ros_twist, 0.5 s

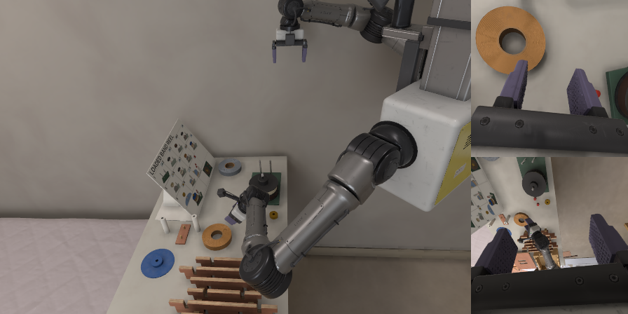R 546 29 574, 0 7 -100, -66 -75 -5, 94. L 445 419 105, 60 22 -77, 43 -90 9, 53. Base. Camera -307 816 987, 70 -41 -59, -57 -81 -12

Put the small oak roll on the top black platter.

right_twist: {linear: {x: 0.000, y: 0.000, z: 0.000}, angular: {x: 0.00, y: 0.00, z: 0.00}}
right_gripper: {position: 0.094}
left_twist: {linear: {x: -0.021, y: 0.177, z: -0.042}, angular: {x: -0.04, y: -0.15, z: 0.35}}
left_gripper: {position: 0.053}
cmd_vel: {linear: {x: 0.000, y: 0.000}, angular: {z: 0.000}}
